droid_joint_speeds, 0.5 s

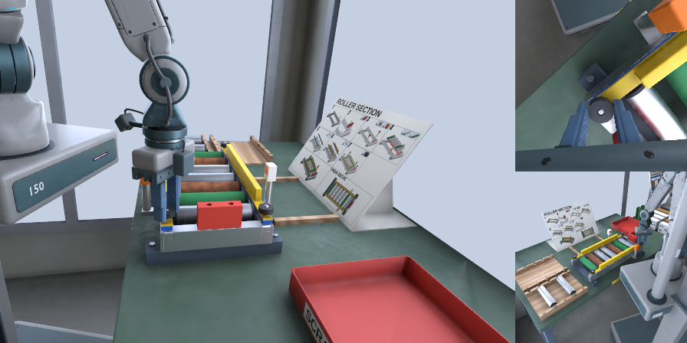R joints 34 29 28 135 -36 23 38, 408 -58 96, 0 0 -100, 24 97 0, 28. Torso joints 570. Base. Camera 601 -544 367, -7 94 -34, 99 11 9

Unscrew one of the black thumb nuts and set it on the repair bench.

[0.45, 0.17, 0.51, 0.01, -0.53, 0.20, -1.69, 0.80, 0.002, 0.000, 0.000, 0.002]
